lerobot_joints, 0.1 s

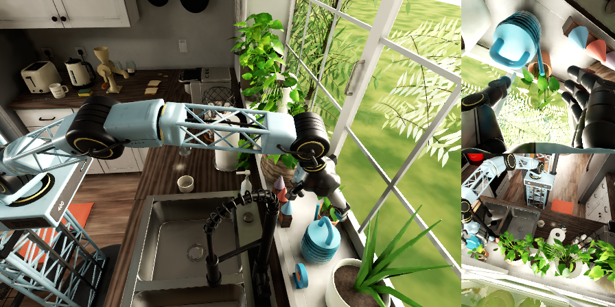R joints 20 58 20 39 -10 63 -124, 1030 -194 1309, 40 6 -91, -39 91 -11, 107, tips 0 -66 176, 30 64 178, 0 64 178, -30 64 178. Torso joints 678. Camera 721 -601 1869, 6 75 -66, 100 -8 0
{"j1.pos": 20.0, "j2.pos": 58.2, "j3.pos": 20.2, "j4.pos": 38.9, "j5.pos": -10.0, "j6.pos": 62.8, "j7.pos": -124.1, "grip.pos": 70, "thumb_x.pos": 0.0, "thumb_y.pos": -66.3, "thumb_z.pos": 175.7, "index_x.pos": 30.3, "index_y.pos": 64.0, "index_z.pos": 178.0, "middle_x.pos": 0.0, "middle_y.pos": 64.0, "middle_z.pos": 178.0, "ring_x.pos": -30.3, "ring_y.pos": 64.0, "ring_z.pos": 178.0, "t1.pos": 677.8}

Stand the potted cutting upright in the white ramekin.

{"j1.pos": 19.9, "j2.pos": 59.7, "j3.pos": 20.4, "j4.pos": 39.2, "j5.pos": -10.0, "j6.pos": 60.4, "j7.pos": -124.7, "grip.pos": 70, "thumb_x.pos": 0.0, "thumb_y.pos": -66.7, "thumb_z.pos": 175.7, "index_x.pos": 30.3, "index_y.pos": 64.4, "index_z.pos": 178.0, "middle_x.pos": 0.0, "middle_y.pos": 64.3, "middle_z.pos": 178.0, "ring_x.pos": -30.3, "ring_y.pos": 64.3, "ring_z.pos": 178.0, "t1.pos": 677.7}
